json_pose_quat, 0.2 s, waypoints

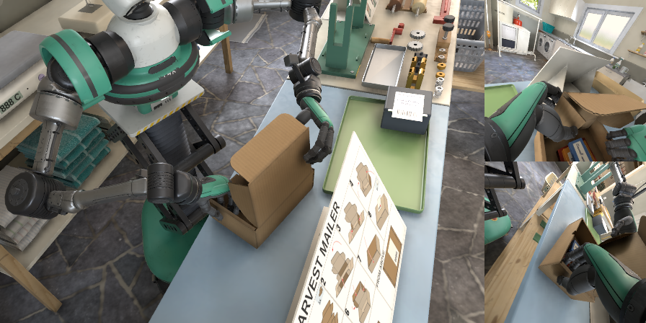R 474 -136 50, 26 7 -96, -19 98 2, 3, tips 16 34 124, 28 52 125, 3 51 124, -12 51 120, -27 51 108. L 546 52 156, 13 -86 -50, -99 -9 -11, 46, tips 15 -10 124, 21 -70 125, 4 -70 126, -13 -71 122, -28 -72 109. Base. Camera 938 -423 784, -54 42 -73, 68 72 -9
{"right": {"position": [0.474, -0.136, 0.050], "rotation": [0.136, -0.094, 0.986, 0.021], "gripper": 0.003, "thumb": [0.016, 0.034, 0.124], "index": [0.028, 0.052, 0.125], "middle": [0.003, 0.051, 0.124], "ring": [-0.012, 0.051, 0.120], "little": [-0.027, 0.051, 0.108]}, "left": {"position": [0.546, 0.052, 0.156], "rotation": [0.304, 0.620, -0.602, 0.400], "gripper": 0.046, "thumb": [0.015, -0.010, 0.124], "index": [0.021, -0.070, 0.125], "middle": [0.004, -0.070, 0.126], "ring": [-0.013, -0.071, 0.122], "little": [-0.028, -0.072, 0.109]}, "base": [0.000, 0.000, 0.000]}

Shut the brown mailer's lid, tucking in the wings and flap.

{"right": {"position": [0.473, -0.137, 0.047], "rotation": [0.133, -0.096, 0.986, 0.020], "gripper": 0.000, "thumb": [0.016, 0.067, 0.109], "index": [0.020, 0.041, 0.120], "middle": [0.005, 0.041, 0.119], "ring": [-0.012, 0.049, 0.118]}, "left": {"position": [0.547, 0.051, 0.156], "rotation": [0.303, 0.621, -0.602, 0.400], "gripper": 0.041, "thumb": [0.016, -0.011, 0.124], "index": [0.021, -0.066, 0.125], "middle": [0.004, -0.065, 0.126], "ring": [-0.013, -0.066, 0.122], "little": [-0.028, -0.067, 0.109]}}
